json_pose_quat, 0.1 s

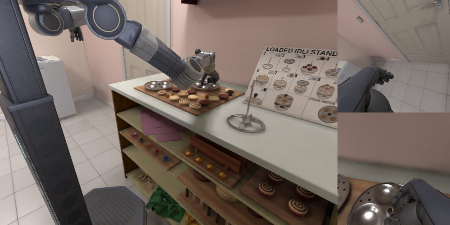R 724 -212 922, 17 47 -87, 94 -35 0, 18, tips 15 23 124, 15 70 125, 6 43 74, -10 40 66, -22 39 60. L 335 505 1166, 0 0 -100, -79 -61 0, 96, tips 15 12 123, 21 -106 124, 4 -106 125, -13 -107 122, -28 -104 102. Base. Camera -237 -687 1230, 70 56 -44, 62 -78 -1
{"right": {"position": [0.724, -0.212, 0.922], "rotation": [0.148, -0.793, -0.553, -0.211], "gripper": 0.018, "thumb": [0.015, 0.023, 0.124], "index": [0.015, 0.070, 0.125], "middle": [0.006, 0.043, 0.074], "ring": [-0.010, 0.040, 0.066], "little": [-0.022, 0.039, 0.060]}, "left": {"position": [0.335, 0.505, 1.166], "rotation": [0.001, -0.898, 0.439, -0.001], "gripper": 0.096, "thumb": [0.015, 0.012, 0.123], "index": [0.021, -0.106, 0.124], "middle": [0.004, -0.106, 0.125], "ring": [-0.013, -0.107, 0.122], "little": [-0.028, -0.104, 0.102]}, "base": [0.000, 0.000, 0.000]}

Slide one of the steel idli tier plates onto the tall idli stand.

{"right": {"gripper": 0.012, "thumb": [0.016, 0.028, 0.124], "index": [0.015, 0.066, 0.125], "middle": [0.006, 0.043, 0.075], "little": [-0.021, 0.039, 0.060]}}
